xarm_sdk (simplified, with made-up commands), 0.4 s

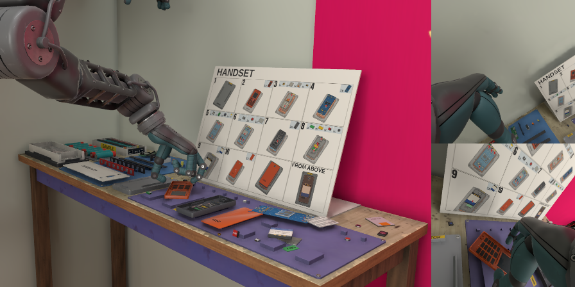R 267 -238 26, -4 0 -100, 74 -67 -2, 35, tips 15 12 111, 15 81 112, 6 44 74, -10 40 66. L 340 -20 445, 0 0 -100, -100 0 0, 96, tips 15 12 123, 21 -106 124, 4 -106 125, -13 -107 122. Base. Camera -343 -997 296, 68 71 -18, 73 -69 2
right.set_servo_cartesian([266.8, -238.3, 26.0, -178.7, 1.6, 48.1])
right.set_gripper_position(309)
right.move_thumb(15.1, 12.3, 111.0)
right.move_index(15.0, 80.8, 112.0)
right.move_middle(6.3, 43.6, 74.3)
right.move_ring(-10.1, 40.4, 66.0)
left.set_servo_cartesian([339.7, -20.4, 445.4, 180.0, 0.1, -90.0])
left.set_gripper_position(850)
left.move_thumb(15.1, 12.0, 123.1)
left.move_index(21.1, -105.7, 124.2)
left.move_middle(4.0, -106.3, 125.3)
left.move_ring(-12.5, -106.9, 121.6)
base.move(0.0, 0.0, 0.0)

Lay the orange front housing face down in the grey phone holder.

right.set_servo_cartesian([268.7, -238.6, 23.9, -178.8, 1.9, 44.0])
right.set_gripper_position(310)
right.move_thumb(14.9, 12.8, 110.8)
right.move_index(14.9, 81.0, 112.0)
right.move_middle(6.3, 43.6, 74.4)
right.move_ring(-10.1, 40.3, 65.4)
left.set_servo_cartesian([340.0, -20.8, 445.4, 180.0, 0.1, -90.0])
base.move(-0.1, 0.0, 0.0)
